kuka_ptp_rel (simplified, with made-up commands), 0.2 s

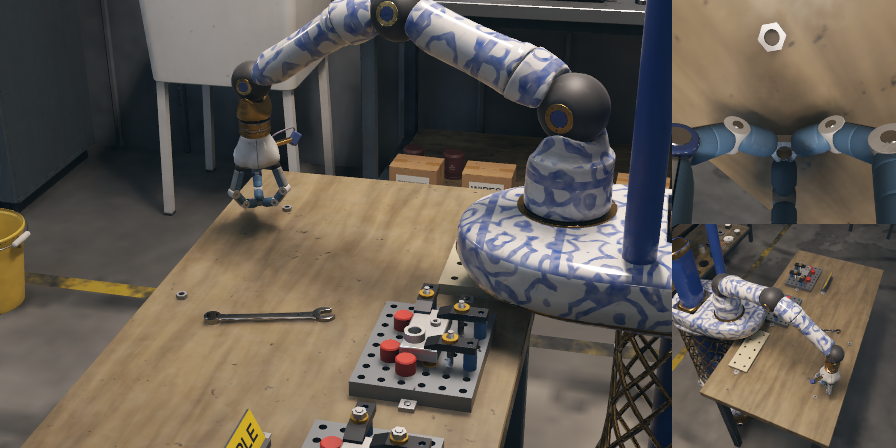R joints 20 65 13 61 -15 56 -119, 648 -147 35, 0 -1 -100, -39 92 -1, 12, tips 0 -14 131, 12 7 131, -12 7 131. Torso joints 589. Base. Camera -44 1686 944, 25 -86 -44, -96 -27 -2

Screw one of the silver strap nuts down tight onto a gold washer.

PTP_REL {A1 0.91, A2 -7.51, A3 2.70, A4 8.52, A5 -1.53, A6 0.14, A7 -6.72}
GRIP(0.0)
